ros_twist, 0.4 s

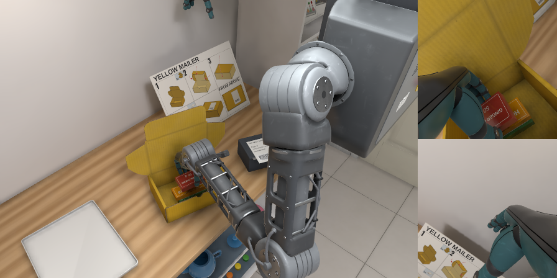R 624 -93 1345, 0 0 -100, 100 0 0, 96, tips 15 -12 123, 21 106 124, 4 106 125, -13 107 122. L 369 212 956, 0 0 -100, -94 34 0, 50, tips 15 -7 124, 21 -73 125, 4 -72 125, -13 -72 122. Base. Camera -186 700 1794, 51 -53 -68, -72 -69 -1

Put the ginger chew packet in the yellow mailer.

right_twist: {linear: {x: 0.000, y: 0.000, z: 0.000}, angular: {x: 0.00, y: 0.00, z: 0.00}}
right_gripper: {position: 0.096}
right_thumb: {thumb_x: 0.000, thumb_y: 0.000, thumb_z: 0.000}
right_index: {index_x: 0.000, index_y: 0.000, index_z: 0.000}
right_middle: {middle_x: 0.000, middle_y: 0.000, middle_z: 0.000}
right_ring: {ring_x: 0.000, ring_y: 0.000, ring_z: 0.000}
left_twist: {linear: {x: 0.002, y: 0.000, z: -0.071}, angular: {x: 0.00, y: 0.00, z: 0.00}}
left_gripper: {position: 0.036}
left_thumb: {thumb_x: 0.000, thumb_y: 0.000, thumb_z: 0.000}
left_index: {index_x: 0.000, index_y: 0.000, index_z: 0.000}
left_middle: {middle_x: 0.000, middle_y: 0.000, middle_z: 0.000}
left_ring: {ring_x: 0.000, ring_y: 0.000, ring_z: 0.000}
cmd_vel: {linear: {x: 0.000, y: 0.000}, angular: {z: 0.000}}
